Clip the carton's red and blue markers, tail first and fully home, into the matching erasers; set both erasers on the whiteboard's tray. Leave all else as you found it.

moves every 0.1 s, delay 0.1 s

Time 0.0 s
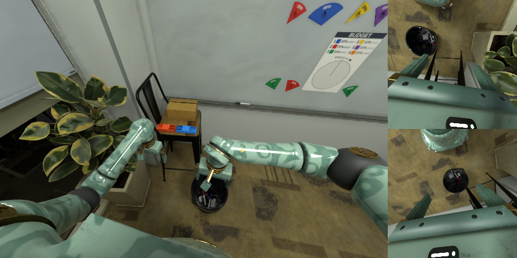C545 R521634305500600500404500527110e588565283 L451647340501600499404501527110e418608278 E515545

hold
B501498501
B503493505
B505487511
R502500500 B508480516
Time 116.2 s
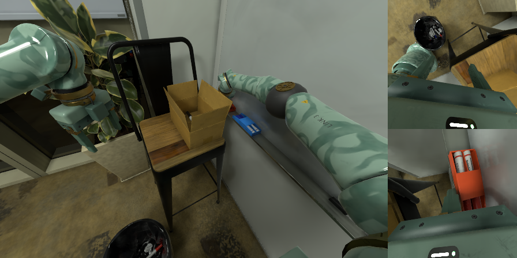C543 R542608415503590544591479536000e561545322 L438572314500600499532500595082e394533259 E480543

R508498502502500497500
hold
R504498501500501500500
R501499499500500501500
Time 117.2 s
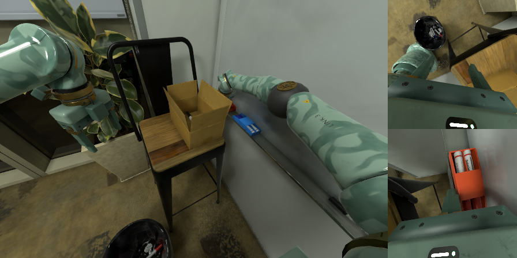C543 R542609415503589545590478537000e562544323 L438572314500600500532500595082e393533259 E480543

R491467496497501507500
R493472496498500505500
hold
R499499499500500501500
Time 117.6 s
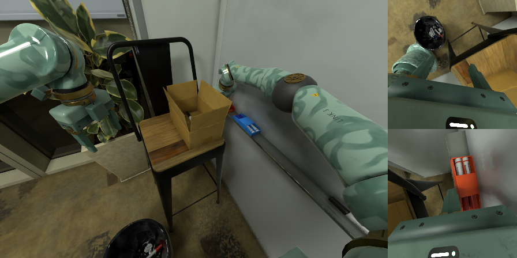C543 R539599414497591542592486537000e563539323 L438572314500600500532500595082e393533259 E479543

hold
hold
hold
R500499500
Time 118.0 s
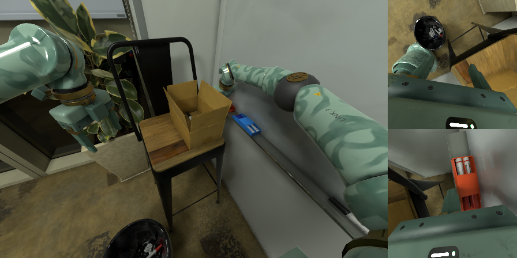C543 R539599414497590543592486537000e564539323 L438572314500600500532500595082e393533259 E479543

R500504500500500499500
R501514500501500498500
R501519501501500497500
R502518501
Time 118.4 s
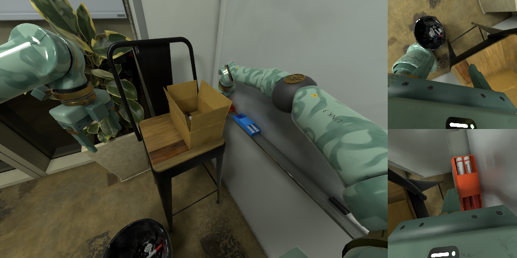C543 R539604414498590543592484537000e562542323 L438572314500600500532500595082e393533259 E480543

R502511501
R502504500
hold
hold
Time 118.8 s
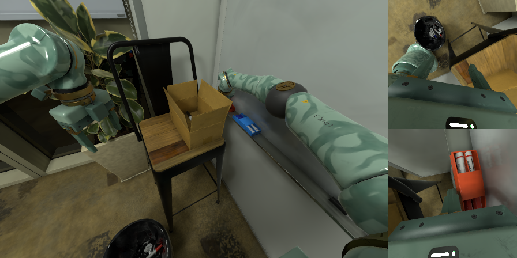C543 R540608414499590543591483537000e561545323 L438572314500600500532500595082e393533259 E479543

R501499499
R502499500
R503499501
R503500500
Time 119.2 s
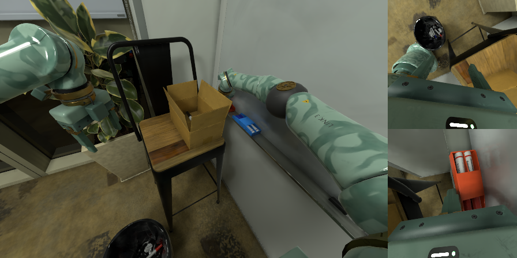C543 R540608415499590543591483537000e561545323 L438572314500600500532500595082e393533259 E479543

R503500500
R504499499
R505499498
R505499497
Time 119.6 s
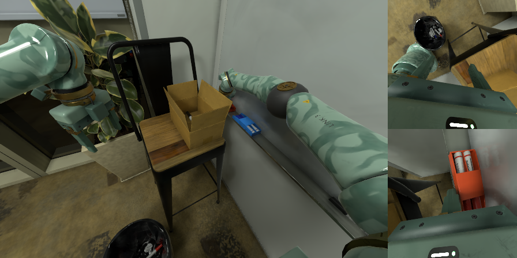C543 R541608414499590543591483537000e562545322 L438572314500600499532500595082e394533259 E480543

R503499496
R503499496
R503500497
R504501497
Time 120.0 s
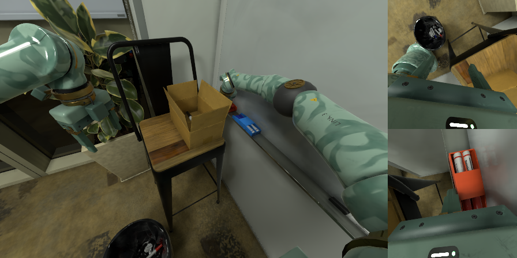C543 R542608413499590543591483537000e566543322 L438572314500600500532500595082e393533259 E479543

R504501497
R504501497
hold
R503501499
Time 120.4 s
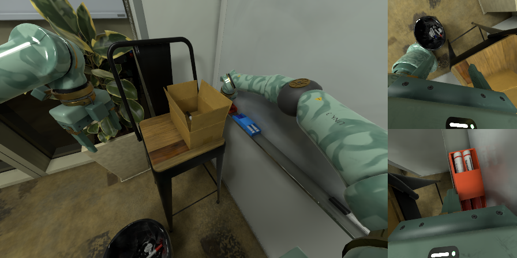C543 R543609412499590543591484537000e568543322 L438572314500600500532500595082e393533259 E480543

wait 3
R503502499
R501503499
R499502498500501499500
R496498496
R493491495
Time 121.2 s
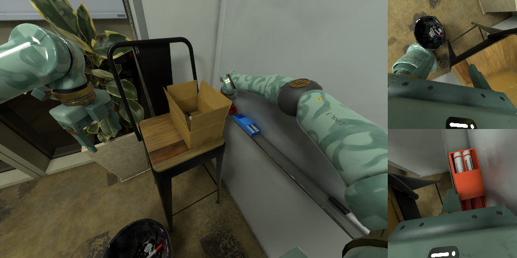C543 R543609412499590544592483536000e568543322 L438572314500600500532500595082e393533259 E480543

R493477497
R495470498
R498479498
hold
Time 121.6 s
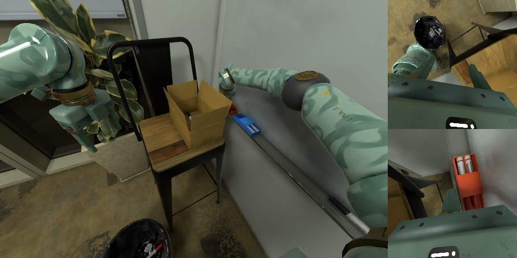C543 R540600411500590544592483536000e569536322 L438572314500600500532500595082e393533259 E479543

hold
hold
hold
hold
R499475499
